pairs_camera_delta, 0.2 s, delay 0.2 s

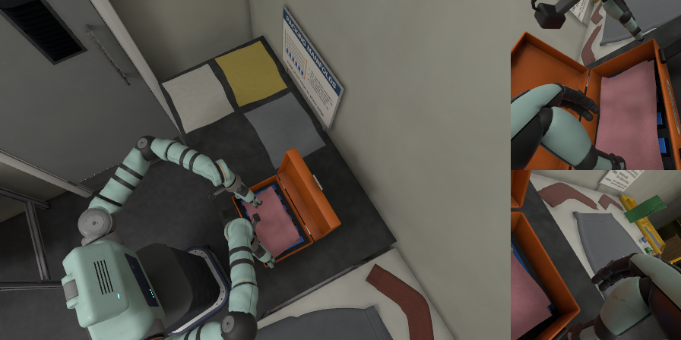R 34 306 1131, 6 32 94, 69 67 -28, 59, tips 12 4 105, 18 75 105, 3 76 105. L -27 116 1178, 8 33 94, -89 -40 21, 59, tips 12 -4 104, 18 -76 105, 3 -76 105. Base. Camera 1319, -7 -33 -94

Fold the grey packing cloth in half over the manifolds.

R: position x=-1 y=-4 z=+2 rotation rx=-0.3 ry=+0.0 rz=+0.0 grip=+1 thumb thumb_x=+0 thumb_y=+0 thumb_z=+0 index index_x=+0 index_y=+0 index_z=+0 middle middle_x=+0 middle_y=+0 middle_z=+0 | L: position x=-1 y=-4 z=+3 rotation rx=-0.2 ry=+0.0 rz=+0.0 grip=+1 thumb thumb_x=+0 thumb_y=+0 thumb_z=+0 index index_x=+0 index_y=+0 index_z=+0 middle middle_x=+0 middle_y=+0 middle_z=+0 | base forward=+28 left=+58 turn_left=-0.3
